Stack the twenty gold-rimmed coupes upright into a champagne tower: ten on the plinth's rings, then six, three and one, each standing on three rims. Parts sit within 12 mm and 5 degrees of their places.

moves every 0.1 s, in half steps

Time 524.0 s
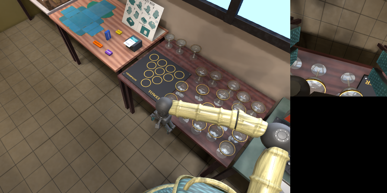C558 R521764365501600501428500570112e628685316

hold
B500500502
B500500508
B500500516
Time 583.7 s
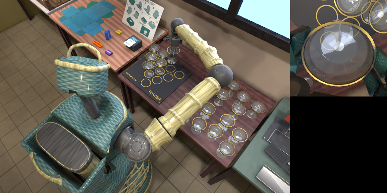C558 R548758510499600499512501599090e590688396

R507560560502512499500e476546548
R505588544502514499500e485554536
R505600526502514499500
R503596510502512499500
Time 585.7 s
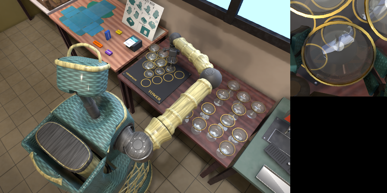C558 R549794519500600500525500597090e585708407

hold
R500502500500500500500
hold
hold
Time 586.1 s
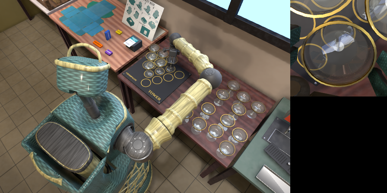C558 R549794519500600500525500597112e585708407

hold
R499486498
R499472498
R502454493
R509446486500502500500
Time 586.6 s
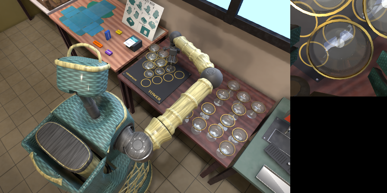C558 R550789518500600500525500597111e586705406

R524446465500506500500
R540456443500510500500
R552468426500514500500
R558482417498518501500
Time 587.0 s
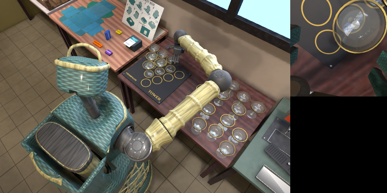C558 R557779507500600501531499595112e594698394

R559492416498518501500
R560498413498518501500
R560502413498518501500e547500412
R560506413497520500500e542504413
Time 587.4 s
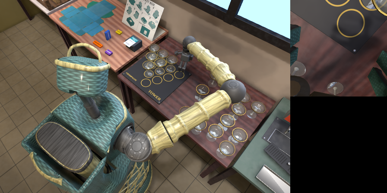C558 R570778489500600501544499590112e605696376

R560510413497520500500
R558512414498518501500
R558510414498518501500
R559510416497518500500
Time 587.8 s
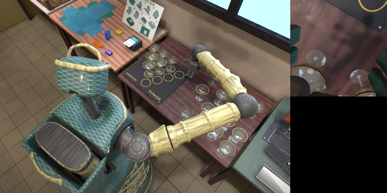C558 R583780470500600501556500583112e613697356

R558512417499518498500
R556514418500518500500
R551514424498516501500e517516420
R544514435498514501500e512516433
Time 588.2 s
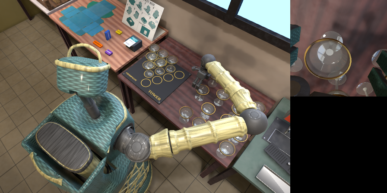C558 R595783453500600501567500575112e617699337

R531516454e508514454
R518512474499504498500
R507508490
R500502497
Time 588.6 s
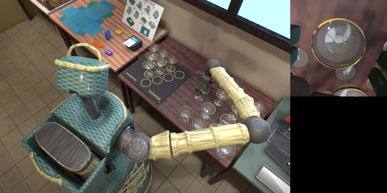C558 R600786446500600500570500572112e618701330

hold
hold
R500514500
R500528500
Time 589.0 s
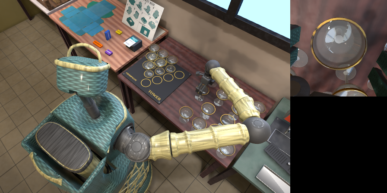C558 R600788446500600500570500572111e618701330

R500540500
R500542500
R500534500
R500520500
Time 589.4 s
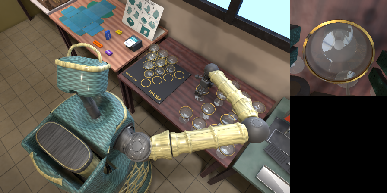C558 R600796446500600500570500572112e619704332

hold
hold
R498500501500500500460
R498500501500500500460
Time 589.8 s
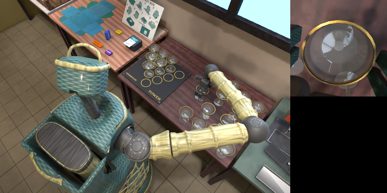C558 R600797446500600500570500572102e619704332

R498500501500500500460
R499498498500500500460
R499498498500500500490
R498488501500500500490
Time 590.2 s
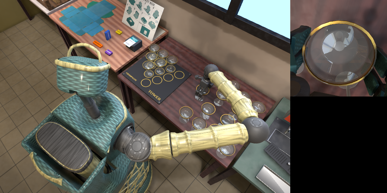C558 R600796446500600500570500572091e619704332

R497472502500500500490
R492456506
R484446512500502500500
R466446531500506500500
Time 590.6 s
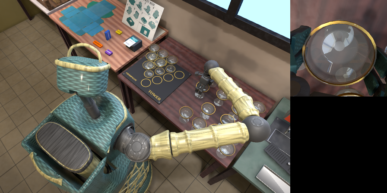C558 R598787448500600500571500571091e618701332

R446456545500512500500e490480547
R433468558499516498500e488486564
R425478564500520500500
R420484567500522500500
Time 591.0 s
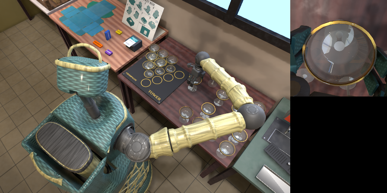C558 R583781460500600500579500561091e616697345

R419492566500520500500
R419494566501520502500
R420498567501522502500
R422500569500522500500
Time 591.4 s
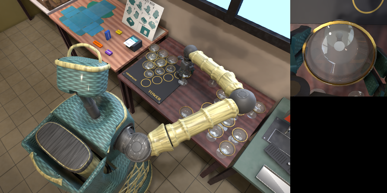C558 R566781474500600500588500547091e609693363

R420502567500520500500e465500584
R419502566500520500500e464504579
R422506563500522500500
R433512558502520499500
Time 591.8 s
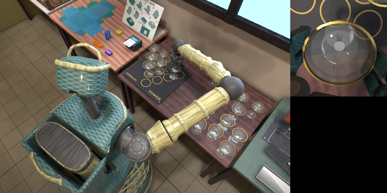C558 R550782488500600499594500533091e601693381

R442516549503516500500
R461520532501510502500
R479520516
R495512506
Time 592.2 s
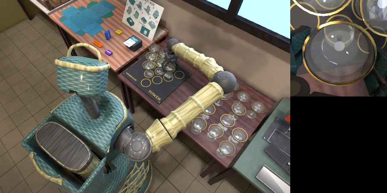C558 R542786494499600500596501527091e595695391

R498502501502500499500
hold
hold
R500506500
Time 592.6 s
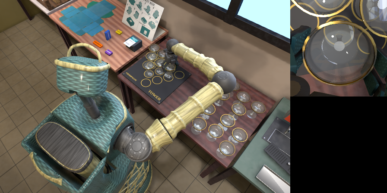C558 R542786494500600500596500527091e595695391

R500514497
R500522497
R500526500
R500524500
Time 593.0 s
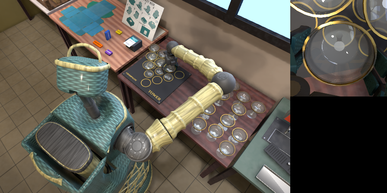C558 R542791494500600500596500527091e595697392

R500518500
R499510498
R499506498500500500521
hold
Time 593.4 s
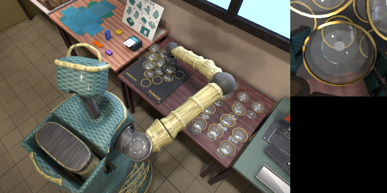C558 R542794494500600500596500527095e595699392

hold
hold
hold
R498500501
hold
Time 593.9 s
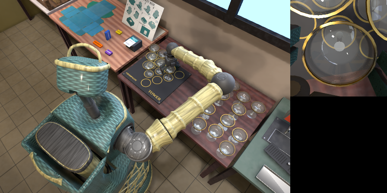C558 R542794494500600500596500527112e595699392

hold
hold
R500486500
R502472499
R506454498
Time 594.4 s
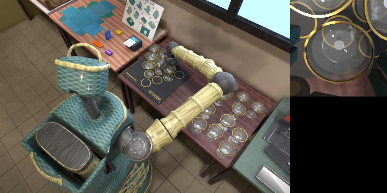C558 R543791494500600500596500527112e595697392

R518446497
R544446492500494500500
R570456487500490500500
R591470482500486500500
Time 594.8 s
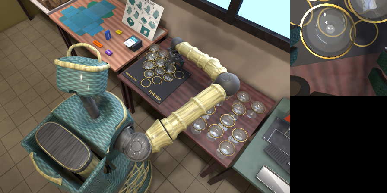C558 R551781492500600500595500531112e598693385

R601482482500482500500e532510449
R603492480500482500500
R603498480500482500500
R603502480500482500500
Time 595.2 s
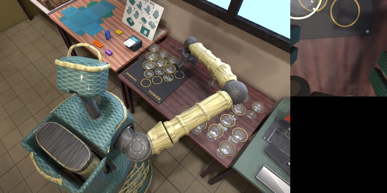C558 R571778489499600500591500542112e605695375

R603506480499482498500
R604510482499482498500
R603510480502482499500
R601512482502482499500
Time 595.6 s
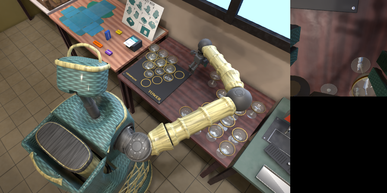C558 R593780485499600500584501554112e609698367

R601510482500482497500
R601512482499482498500
R601512482500482500500
R590514483502484499500
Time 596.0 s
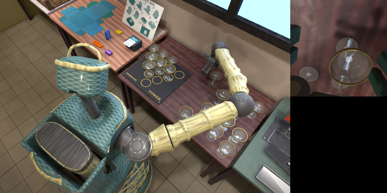C558 R615782481499600499576501565112e611702363

R576516485502488499500
R553514490500492497500
R531512494500496497500
R513508498
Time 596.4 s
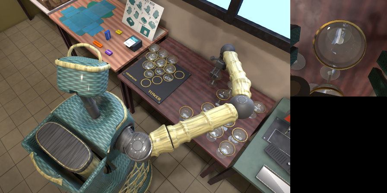C558 R630786478499600500570500571112e612705361

hold
hold
hold
R498510501
R498526501e501518502
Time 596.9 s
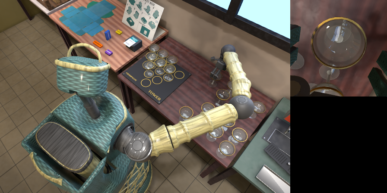C558 R631786478500600500570500571112e612705362

R497538500e502524503
R497542500
R497532500
R498520501
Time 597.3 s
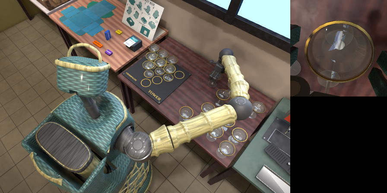C558 R631795478500600500570500571112e613710362

R500508500
hold
hold
R498498501500500500460
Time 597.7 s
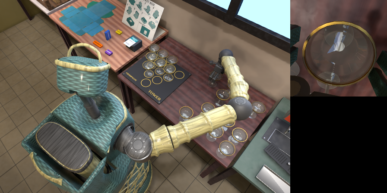C558 R631797478500600500570500571112e613710362

R498498501500500500460
R498498501500500500460
R500500500500500500460
R500500500500500500490
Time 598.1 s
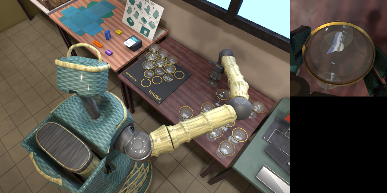C558 R631796478500600500570500571090e613710362

R500488500500500500490
R497474500500500500490
R488462504
R476458508500498500500
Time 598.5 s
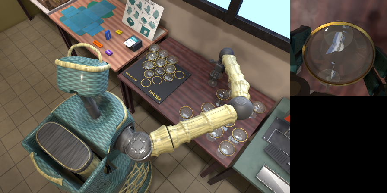C558 R630792478500600500570500571090e613708362

R452464519500494500500
R428470527500488500500
R411474532500482500500
R402478536498476501500
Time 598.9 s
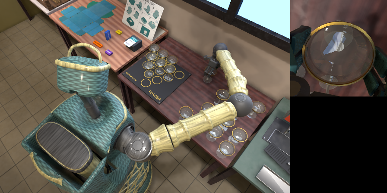C558 R617786483500600501564499577090e611704365

R399484536498474501500
R399488536500474500500
R400488537500474500500
R398488537500474500500e480498543
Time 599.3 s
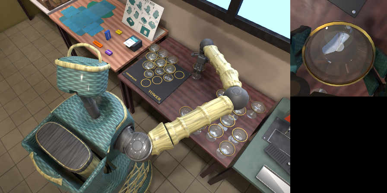C558 R595783491500600500548500588090e607701374

R398492537500476500500
R399498536501476502500
R411502534501476502500
R425510526500480500500
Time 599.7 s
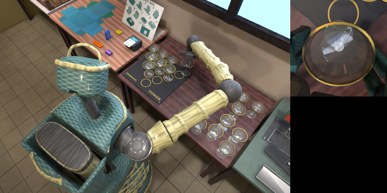C558 R574782498500600500531500595090e602701383

R449516518500488500500
R472520509500494500500
R490512503
hold
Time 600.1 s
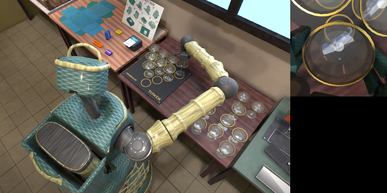C558 R567786501500600500525500597090e599703388

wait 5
R500498500
hold
hold
hold
